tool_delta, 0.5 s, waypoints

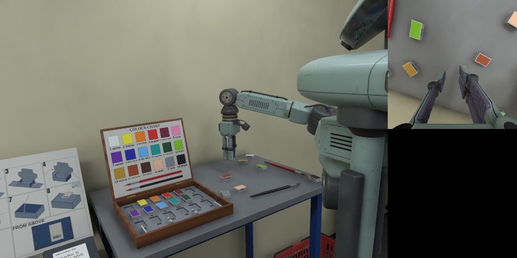R 138 346 1100, -1 100 -1, -59 -1 -80, 30. Base. Camera 422, -1 20 98, 100 6 0

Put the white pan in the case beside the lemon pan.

R491301512501500471500 B500500500
